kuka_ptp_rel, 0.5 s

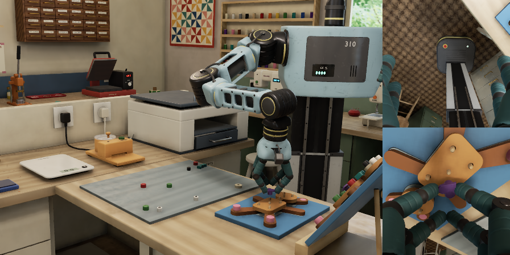R joints 56 44 -63 89 -108 99 -52, 473 -241 75, -17 0 -98, 2 -100 0, 15, tips 18 -15 131, 19 17 131, -19 7 128, -19 -7 128. L joints 110 39 -83 110 -68 103 -16, 396 113 349, 0 0 -100, 0 -100 0, 112, tips 19 66 131, 19 -66 131, -19 -66 131, -19 66 131. Torso joints 802. Base. Camera 1587 -415 455, -98 -3 -21, -3 100 2

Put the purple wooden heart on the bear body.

R: PTP_REL {A1 -0.25, A2 -0.82, A3 -0.21, A4 -1.45, A5 -0.75, A6 -1.02, A7 0.88}
R: GRIP(0.7)
